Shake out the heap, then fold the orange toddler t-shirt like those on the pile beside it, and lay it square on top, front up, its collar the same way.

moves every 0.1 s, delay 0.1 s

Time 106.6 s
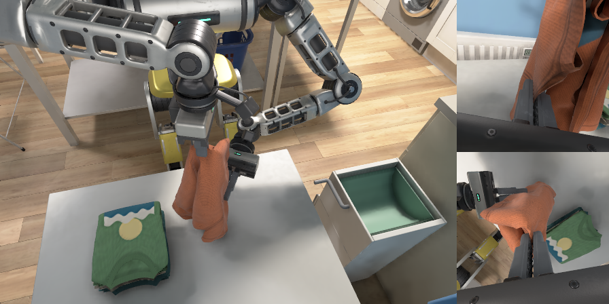C551 R490608337500600500487500401004e418544346 L499654337469512406405500531003e582629414

Le492517526
Le490517526
Le488517526
Le487516526
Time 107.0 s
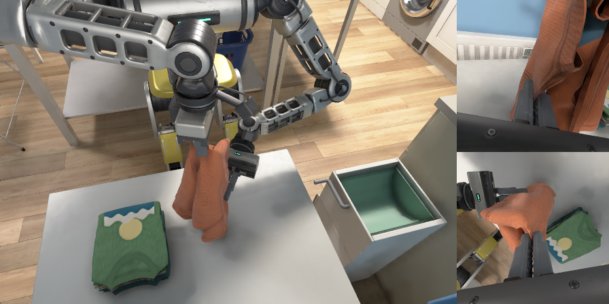C551 R490607337500600500487500401004e419544346 L499654337469512406405500531003e578636424

Le485515526
Le483514525
Le482513524
Le480512523
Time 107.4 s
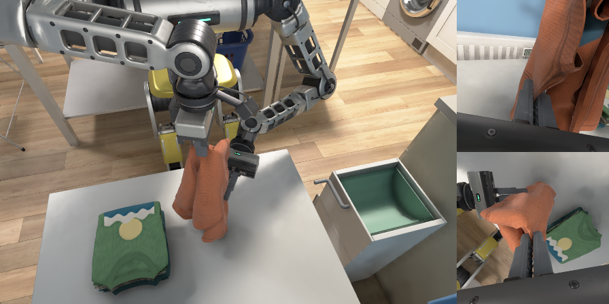C551 R490608337500600500487500401004e418544346 L499654337469512406405500531003e572643435

Le481510520
L501500500500501500500
L503499500500502500500
R499500500 L506498499499503500500
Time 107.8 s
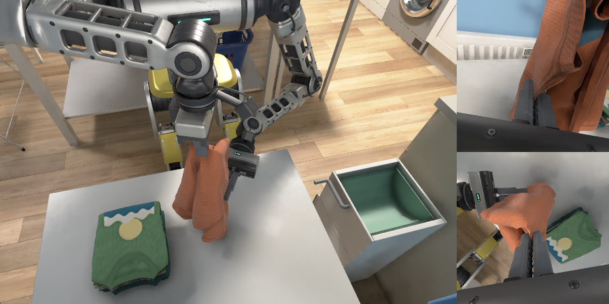C551 R490607337500600500486500401004e419544346 L499654337468512406405500532003e566646442

R499500500500499500500 L507497499498505501500
R498500499 L508496499498506501500
R498500499500499500500 L510495499498507500500
R498500499500498500500 L511494499498507500500
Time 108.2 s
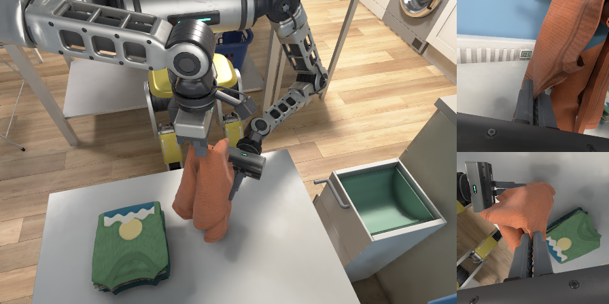C551 R489608337500600500487500401004e418544346 L502652337462510408408500538003e570644442

R498500500500498500500 L511494499497507500500
R498500500500498500500 L511495500497507499500
R498501499500498500500 L511495500498507499500
R498501499500498500500 L510494500498507499500
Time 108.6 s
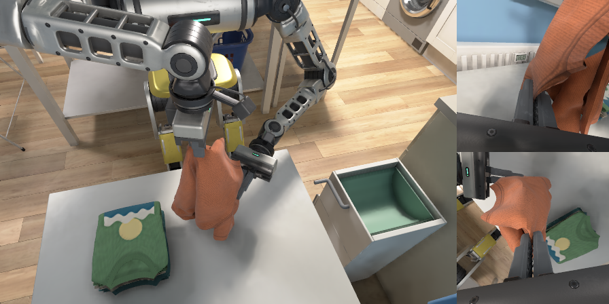C551 R488608336500600500490500400004e417545346 L507650337453507412412503548003e576640443

R497501499500498500500 L509494500499507499500
R497500499500498500500 L508493500499508499500
R497500499500497500500 L508492500499508500500
R497500499500497500500 L509492501499508499500
